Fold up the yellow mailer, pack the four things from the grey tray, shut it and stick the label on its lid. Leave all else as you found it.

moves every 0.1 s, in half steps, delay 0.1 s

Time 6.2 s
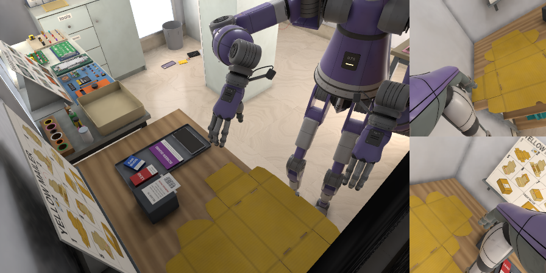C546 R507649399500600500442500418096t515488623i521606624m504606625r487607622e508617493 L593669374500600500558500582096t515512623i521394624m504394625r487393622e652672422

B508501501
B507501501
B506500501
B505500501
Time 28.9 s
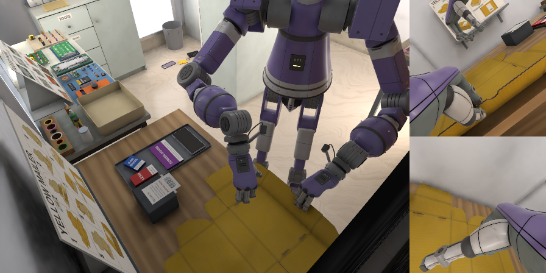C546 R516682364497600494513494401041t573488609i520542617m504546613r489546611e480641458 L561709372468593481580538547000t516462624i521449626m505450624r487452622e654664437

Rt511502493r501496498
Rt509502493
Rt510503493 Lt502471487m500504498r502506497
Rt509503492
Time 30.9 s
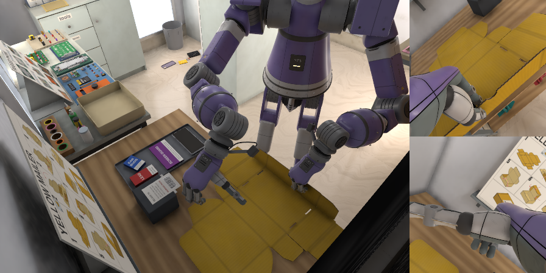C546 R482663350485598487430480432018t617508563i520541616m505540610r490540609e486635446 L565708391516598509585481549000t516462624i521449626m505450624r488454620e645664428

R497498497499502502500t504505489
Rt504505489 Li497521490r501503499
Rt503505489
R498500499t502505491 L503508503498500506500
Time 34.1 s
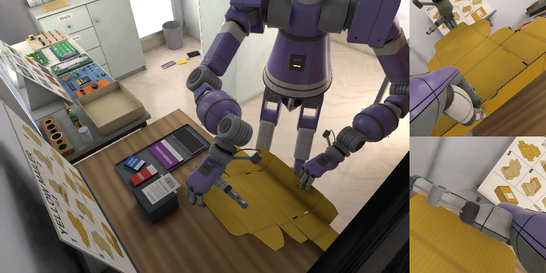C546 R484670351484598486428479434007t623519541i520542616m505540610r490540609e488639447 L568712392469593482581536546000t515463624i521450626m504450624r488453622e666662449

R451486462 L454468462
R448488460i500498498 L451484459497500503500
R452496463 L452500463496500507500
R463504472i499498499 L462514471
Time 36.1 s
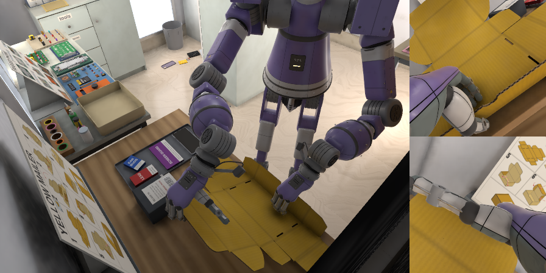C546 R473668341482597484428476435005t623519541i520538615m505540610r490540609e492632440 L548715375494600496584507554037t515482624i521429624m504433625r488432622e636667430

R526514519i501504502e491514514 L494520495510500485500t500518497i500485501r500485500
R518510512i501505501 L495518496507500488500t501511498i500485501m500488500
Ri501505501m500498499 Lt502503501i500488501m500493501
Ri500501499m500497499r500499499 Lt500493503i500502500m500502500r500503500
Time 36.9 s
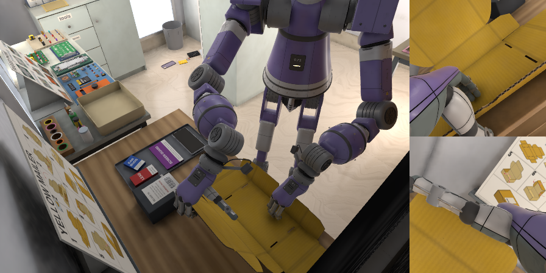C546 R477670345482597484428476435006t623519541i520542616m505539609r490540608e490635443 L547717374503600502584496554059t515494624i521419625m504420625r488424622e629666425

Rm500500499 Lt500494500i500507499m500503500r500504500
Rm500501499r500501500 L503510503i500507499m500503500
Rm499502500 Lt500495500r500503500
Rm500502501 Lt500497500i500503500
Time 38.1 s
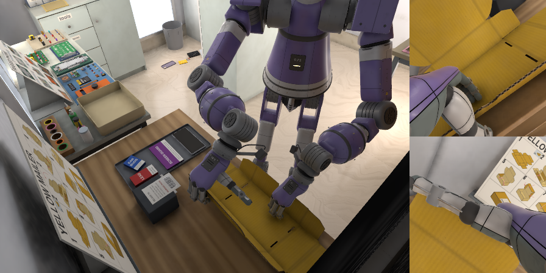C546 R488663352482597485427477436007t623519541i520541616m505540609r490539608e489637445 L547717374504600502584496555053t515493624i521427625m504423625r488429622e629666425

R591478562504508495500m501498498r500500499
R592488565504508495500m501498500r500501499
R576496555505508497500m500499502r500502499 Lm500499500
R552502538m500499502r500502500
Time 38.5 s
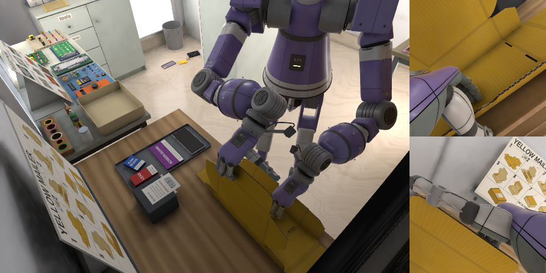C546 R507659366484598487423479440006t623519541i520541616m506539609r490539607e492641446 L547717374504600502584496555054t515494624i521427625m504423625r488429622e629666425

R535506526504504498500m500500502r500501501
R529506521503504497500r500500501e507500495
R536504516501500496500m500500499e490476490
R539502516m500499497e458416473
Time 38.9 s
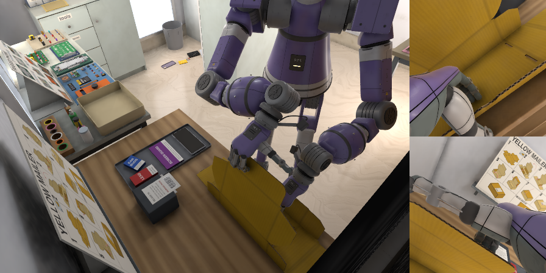C546 R515660372485598489421482442007t623519541i520541616m505540612r490540608e495643445 L547717375504600502583496555055t515494624i521427625m504423625r488429622e629666425

R543514533504506495500e457398467
R555532553509510492500m500499496e483412468
R570542560510510490500m500499497e510442469
R572546557508508491500m500499498e526466472
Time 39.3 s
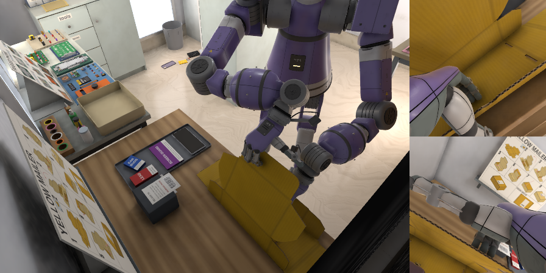C546 R527664380488599492418486444007t623519541i520541616m505540608r490540608e489626439 L547717375504600502583495555055t515494624i521426625m504423625r488429622e629666425

R561546545506506492500m500499501e528490479
R547538534505506494500i500499499m500500503e526502485
R528522520e516504493
R512508507i500498498m500501501e506500499
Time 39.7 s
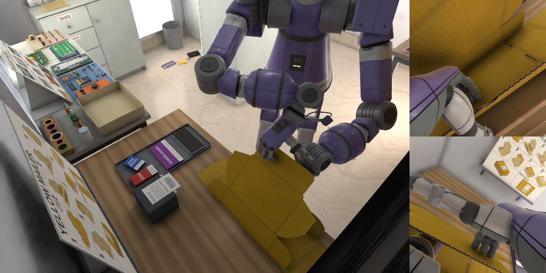C546 R539673390493600496415492448006t623519541i520542616m505539609r490540608e495622434 L547717375504600502583496555055t515494624i521426625m504423625r488429622e629666425

R492494494e494480498
R475482480499496502500i500497498e483452496
R452464463496494505500i500497499e473420496
R431450448495494506500i500499500e467396502
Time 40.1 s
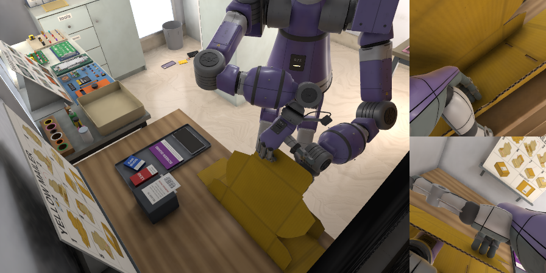C546 R536671387492600496416491447006t623519541i520540614m505540609r490540608e494617434 L547717375504600502583496555055t515494624i521426625m504422625r488429622e629666425

R416450439495492509500i500501502e464414512
R411456432494492511500i500504503e465446520
R409472431494492508500i500506504e467474522
R406480428495490506500i501504502e467492525
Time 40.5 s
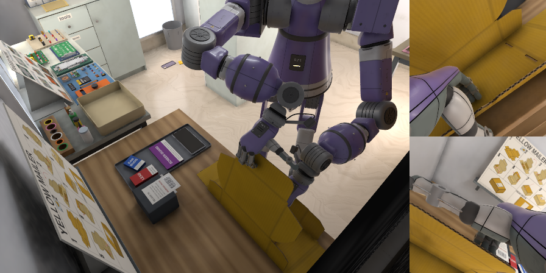C546 R518661374486599491420483443007t623519541i520541617m505540609r490540608e487600436 L547717374504600502583496555055t515494624i521426625m504422625r488429622e629666425

R407482431495490506500i501500499
R414476437495490503500i500497498
R432466454496490502500
R449454477496488502500
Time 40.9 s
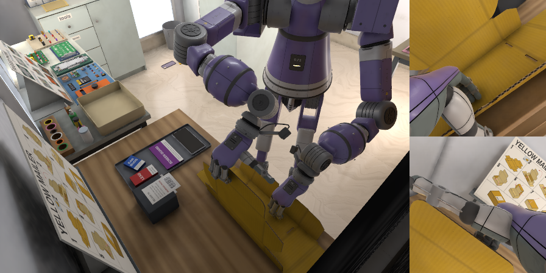C546 R499656360484598487425479438007t623519541i520542617m505540609r490540608e481599440 L547717374504600502584496555055t515494624i521425625m504422625r488429622e629666425

R465456505496484502500
R473472532495480503500
R484488536496484505500
R493498518
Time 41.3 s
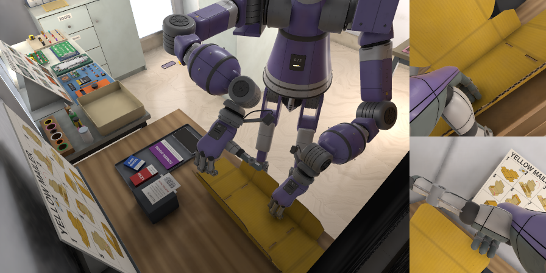C546 R492648362483597482433476430007t623519541i520541616m505540609r490540608e473595447 L547717374504600502584496555055t515494624i521425625m504422625r488429622e629666425

R500500503
hold
hold
R491498521497492500500t495491519i501522508m499521512r498521511e481492523 L512494507500502500500t500497500i500501500m500501500
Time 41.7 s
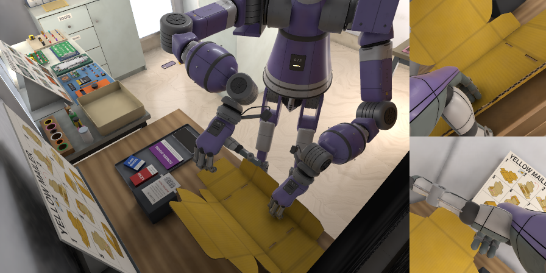C546 R492648364483597482435475429007t623519541i520541616m505540609r490540608e471595450 L547717374504600502584496555055t515494624i521424625m504422625r488429622e629666425

R483494543495484503500t477480547i501537509m499538516r498538513 L521484512498502506500t501488500i500506499m500503500
R476490561493478505500t451477565 L520480511490502515500t501484500i500509499m500506500r500501500
R477492569492476506500t424485561 L514484509487504523500t501485499i500509499m500507500r500503500
R490502569493474505500t413500538r500506501 L512488505485506524500t499498500i500501501m500503500r500505500
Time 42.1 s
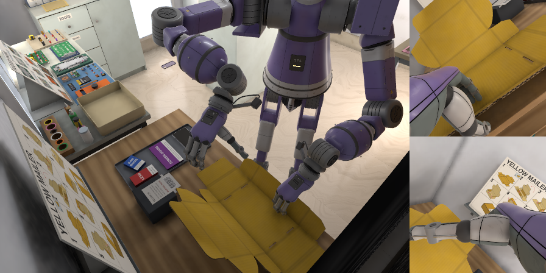C546 R488646373483595476445470422064t590496598i521576625m504575625r488576621e464594460 L550714376496600498584505553038t516481624i521431624m504427625r488429622e635667428

R503514565497474503500 L512490502484506526500t499498500i500501501m500504500r500506500
R517524555499478502500t469507503e478508555 L512490502484504529500t499498501i500502501m500504501r500506500
R526532547500482500500t491508499 L510490503486504527500t500496500i500504500r500506500
R532534537503484500500t498510500 L510490503485504524500t500495500i500505500m500505500r500506500
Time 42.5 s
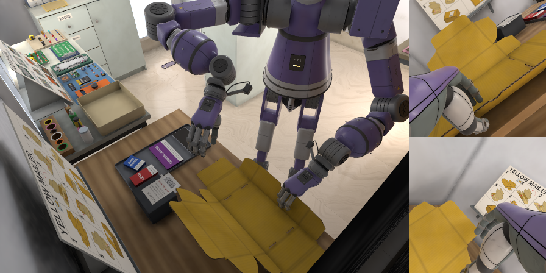C546 R489650386485594470460466415063t516500625i521578625m504578625r488579622e456596475 L551711376476596487583527548029t515477625i521434625m504432625r488436622e645667433

R535538534503484500500t500511500 L509492502488504521500t500494500i500505500m500506500r500506500
R527526524503488500500t500502500i500499500 L504498501493502512500i500505500m500506500r500506500
R511512512t501510499i500494499m500497499 Lt500495500i500505500m500505500r500506500
Rt500503500i500501500m500501500 Lt500495500i500505500m500506500r500506500
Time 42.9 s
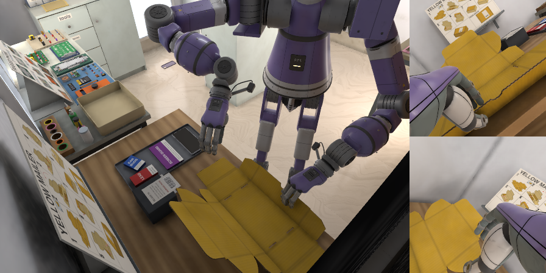C546 R496656392488595470469468411053t515510625i521578625m504578625r488579622e455599479 L552709376465591480580541544017t515471625i521440625m504439626r488444622e651666436

Ri500501500m500501500 Lt500495500i500505500m500506500
Rt500501500i500503500 L500500500t500495500i500505500m500506500
R502500501i500501500 Lt500494500i500505500m500506500
R520520519500492500500 Lt500494500i500505500
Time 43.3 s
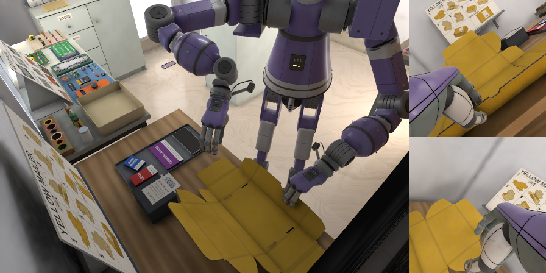C546 R496656392488595470469468411049t515514624i521578625m504578625r488579622e455599479 L552709377465591480580540544005t515466625i521446626m504446626r488449622e651666436

R544546544501482498500 Lt500494500
R551554552501478498500 Lt501490496i500506497m500502498r500505500
R546546545503480500500 Lt502480491i499512494m500505496
R539538535503484500500e500516503 Lt503471485i498518491m500508495
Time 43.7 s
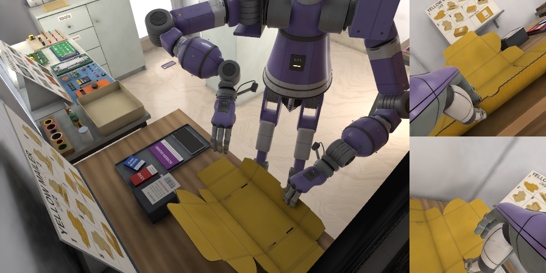C546 R504665401492595470480469407048t515515624i521578625m504578625r488579622e455604481 L552709377465591480580540544000t515463625i521448626m504449625r487451622e651666436

R536536532503484500500e502514501 Lt503472487r501505497
R534538531501484498500e502518501 Lr501506497
R534542528503484497500 Lr501505497
R535542526503484500500 Lm501506497
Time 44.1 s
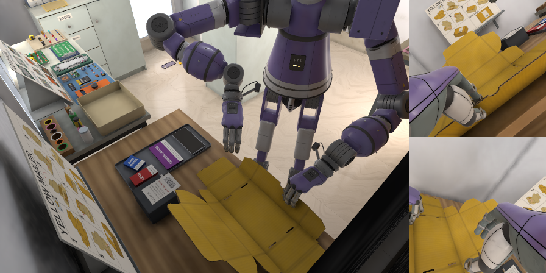C546 R512673408496595470491470405048t515515624i521578625m504578625r488579622e455608482 L552710377465591480580540544000t516462624i523449625m504450624r487453622e651666436

R535542526503486500500
R536542529503486500500
R536542532503484500500
R537540533503484500500
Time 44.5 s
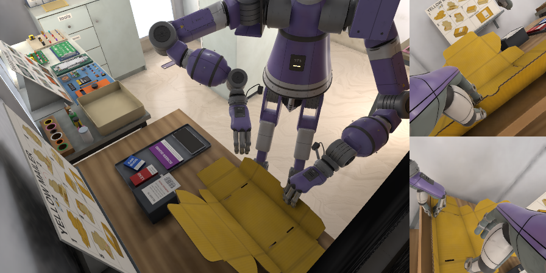C546 R520682414499596472501472404048t515515624i521578625m504578625r488579622e456613481 L552709376465591480580540544000t516462624i523449625m504450624r487453622e651666436

R536538535501484498500e508522494
R538536536501484498500 Lt502471487m500505498
R538532536503484500500
R538532539503484500500e508534506 L497498497505500494500
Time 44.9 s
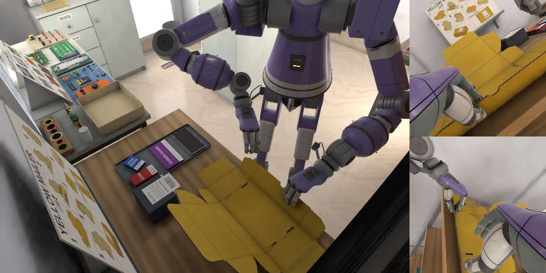C546 R528690421503596473513473404048t515515624i521578625m504578625r488579622e457619480 L552709376465591480580540544000t516462624i523449625m504450624r487453622e651666436

R538530542503484500500e509538515 L491494495510500485500
R538528542503486500500 L488492493513500475500
R536526538501486498500 L486492491516500471500
R536530535501486498500 L486492491517500470500
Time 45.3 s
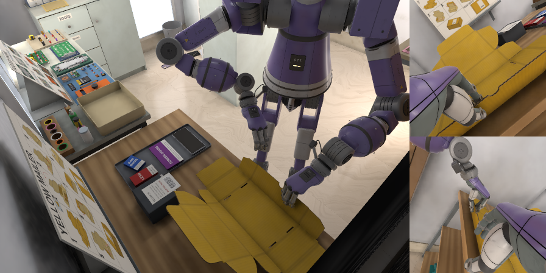C546 R537696430506597476523475406048t515515624i521578625m504578625r488579622e459626481 L551708376477596487585526546000t516462624i523449625m504450625r487453622e647666433

R530528530503486500500 L486492491516502471500i496518491
R522520521 L492492494512506473500
R509510508500496500500 L503494497509512479500
R502502501 L510498500507518485500
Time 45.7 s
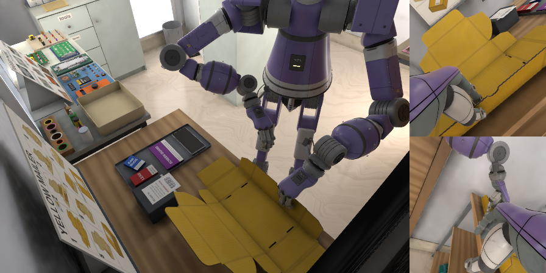C546 R542701436508597477531476408048t515515624i521578625m504578625r488579622e461631481 L550707375496600498589505545000t516462624i522449625m504450625r487453621e638664424

L512500502506520487500
L512498502504520485500
L513498500504518485500
L510504500503516490500
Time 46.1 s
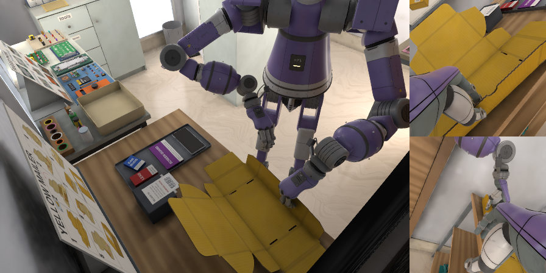C546 R542701436508597477531476408048t515515624i521578625m504578625r488579622e461631481 L553707375506600501594494533000t516462624i522449625m504451624r488455621e637660419

L506510499504510493500
L503516500
L502518501501502498500t501471486m501504498r501501499
L502514501
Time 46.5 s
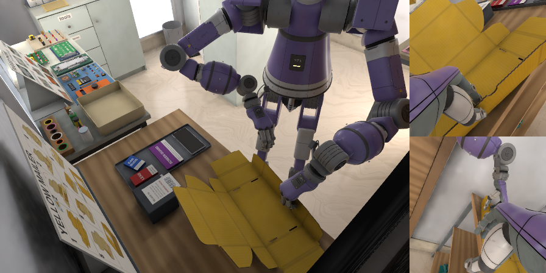C546 R542701436508597477531476408048t515515624i521578625m504578625r488579622e461631481 L554709375510599503596489527000t516462624i522449625m504451624r488455621e636659416

hold
Li497519490r499500500
hold
hold
L499500502
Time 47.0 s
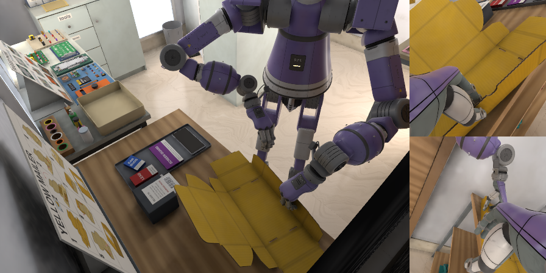C546 R542701436508597477531476408048t515515624i521578625m504578625r488579622e461631481 L554709375510599503596490526000t516462624i522449625m504451624r487454620e636659417

L499490502t500471486m500503498r501501500
L500488500498502499500
L504494495
L503506497500502500500
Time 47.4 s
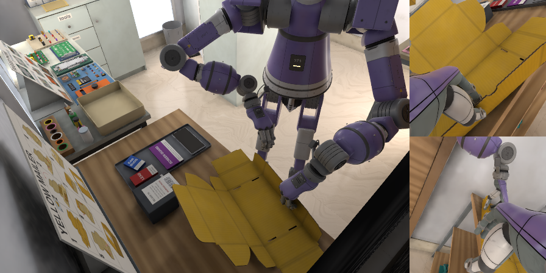C546 R542701436508597477531476408048t515515624i521578625m504578625r488579622e461631481 L554708375510599502596490526000t516462624i522448625m504450625r488454621e636658416

L501516498
L500516500
hold
hold
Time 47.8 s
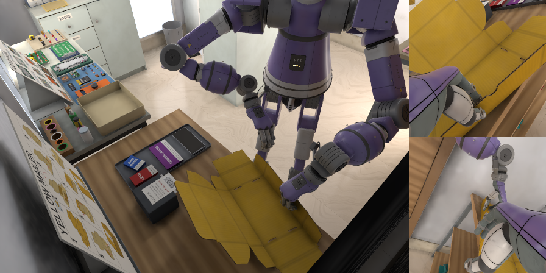C546 R542701436508597477531476408048t515515624i521578625m504578625r488579622e461631481 L554709375510600502596490525000t516462624i522449625m504450624r488454621e636659417

hold
Re500506513
Re499518536
Re502528551
Re504530558
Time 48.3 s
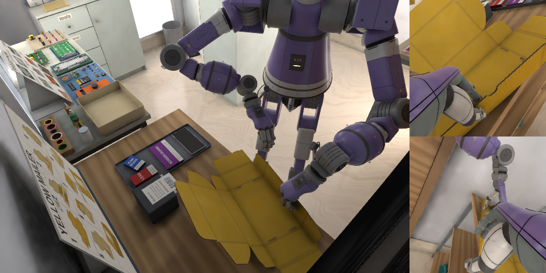C546 R542701436508597477531476408048t515515624i521578625m504578625r488579622e461633485 L554709375510600502596490525000t516462624i522449625m504450624r488454621e636658417

Re508528556
Re511528553
Re512528551
Re515526551
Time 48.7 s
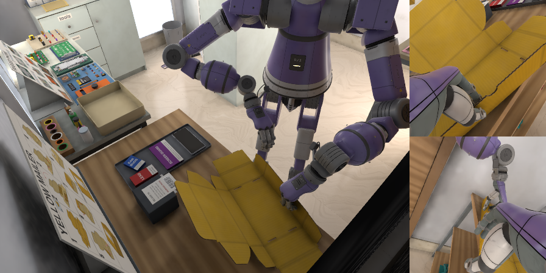C546 R542701436508597477531476408048t515515624i521578625m504578625r488579622e463639496 L554709375510600502596490525000t516462624i522449625m504450624r488454621e636659417

Re519526549
Re520526548
Re524526546
Re527526546 Li497520490m501503499
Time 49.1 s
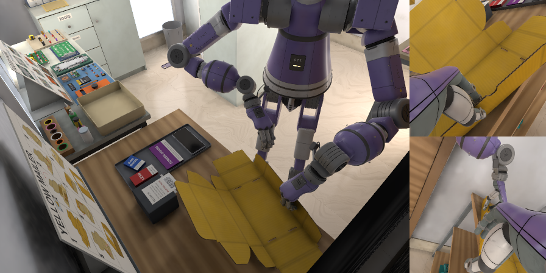C546 R542701436508597477531476408048t515515624i521578625m504578625r488579622e466645507 L554709375510600502596490525000t516462624i522449625m504450624r488454621e636659417

Re530526545
Re533526545
Re536526545
Re540526546
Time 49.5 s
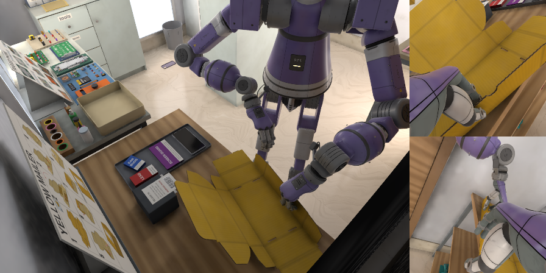C546 R542701436508597477531476408048t515515624i521578625m504578625r488579622e472650517 L554709375510600502596490525000t516462624i522449625m505450625r488454621e636659417

R501500498e544526544
Re540522536 Lm500502499
hold
hold
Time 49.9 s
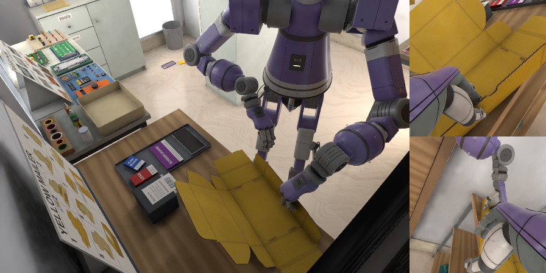C546 R542701436508597477531476408048t515515624i521578625m504578625r488579622e481655525 L554709375510600502596490525000t516462624i522449625m505450625r488454621e636658417

R499522494 L498506499502500494500
R497544487 L497506497503500490500
R485548477500498500500 L496506499503500490500
R467538468 L497506497504500493500
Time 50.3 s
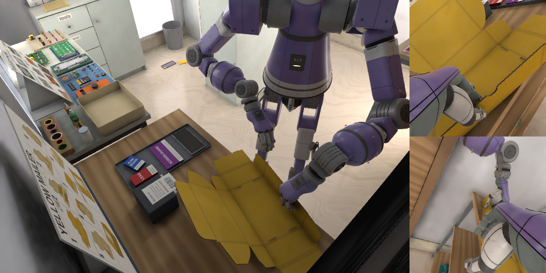C546 R542706435507597477531476408048t515515624i521578625m504578625r488579622e483657526 L554709374513599504596487525000t516462624i522449625m505450625r488454621e634658416

R446520456 L498506499
R435506444
R442500426
R461498416
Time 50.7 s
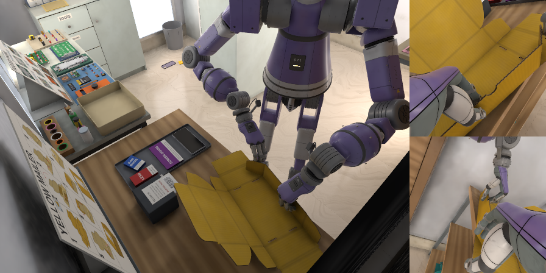C546 R532711426508597477532476408048t515515624i521578625m504578625r488578622e478655519 L553709374515599505595484525000t516462624i522448625m505450625r488454621e632658415

R490494409
R517494416
R538496438
R545498464
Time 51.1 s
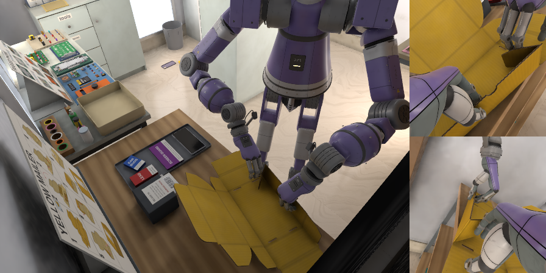C546 R529710407508597477532476408047t515515624i521577625m504578625r488579622e478658503 L553709374515599505595484525000t516462624i522448625m505450625r488454621e632658415

R530500486i500502500
R507500498
R481498505i500502501
R461494509
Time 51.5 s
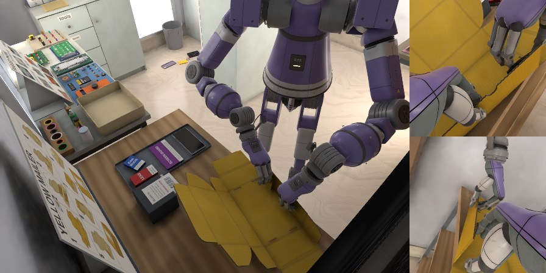C546 R535710403508597477532476408048t515515624i521578625m504578625r488579622e482662498 L554709374515599505595484525000t516462624i522448625m505450625r488454621e632658415

R455484517
R455472523
R468454520i500499499
R479442516500502500500
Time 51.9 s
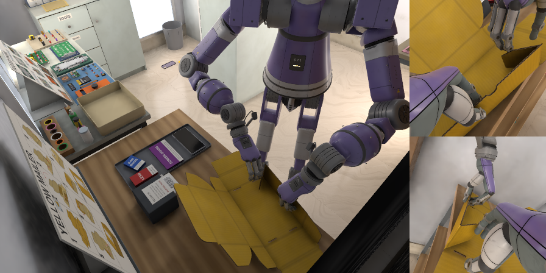C546 R526706406508597477532476408049t515515624i521579626m504578625r488579622e475656503 L553709374515599505595484525000t516462624i522448625m505450625r488454621e632658415

R472456524498510499500
R458476538494518498500
R443492554491528498500
R432502561488534498500 Li498521489m500502500
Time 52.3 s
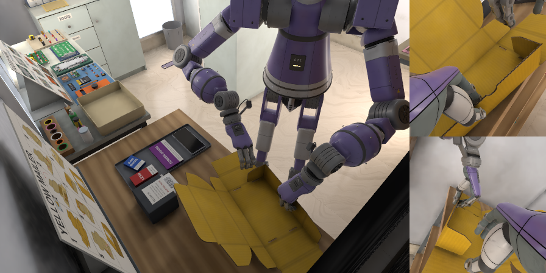C546 R519697412507596474525474407048t515515624i521579625m504578625r488579622e470649510 L553709374515599505595484525000t516462624i522448625m505450625r488454621e632658415

R426510558490536500500e513476591
R421516549493536499500e520482579
R418528521496534499500e523500547
R413540498497532500500
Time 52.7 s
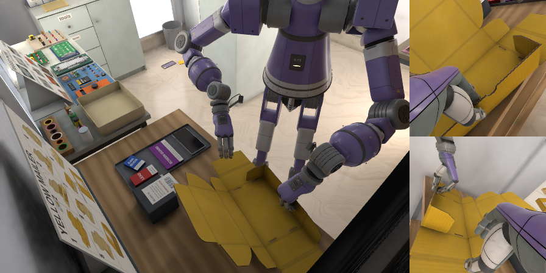C546 R504698424501594467501467406048t515515624i521579625m504578625r488579622e473644529 L553709374515599505595484525000t515462624i520448625m505450625r488454621e632658415

R412544487499528502500
R420544481502526501500
R446546458502522501500
R483542439500514500500
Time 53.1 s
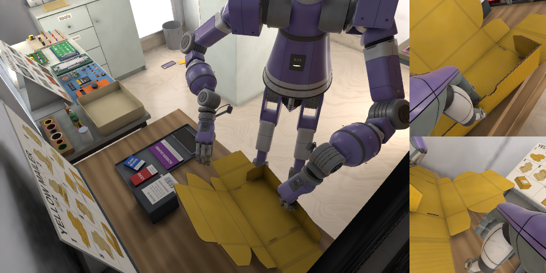C546 R485707422493594467480466408048t515515624i521579625m504578625r488579622e477649531 L553709374515599505595484525000t515462624i520448625m505450625r488454621e632658415

R515528437
R540510455499496502500
R561500488500486503500
R573496516500480500500
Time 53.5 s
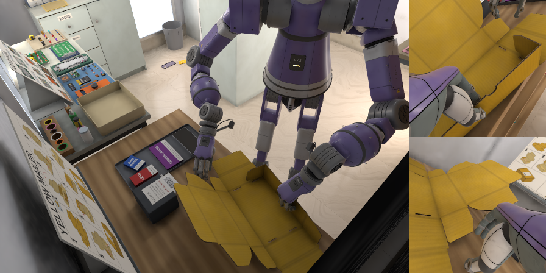C546 R486713410492594467476466409048t515515624i521579625m504578625r488579622e483659521 L553709374515599505595484525000t515462624i520448625m505450625r488454621e632658415

R575494523501472498500 Li499520491m500503499r500501500
R571494514501464498500i502498501
R558486493500462500500
R550486477500462500500 L497508503501502498500i498520489m500503498
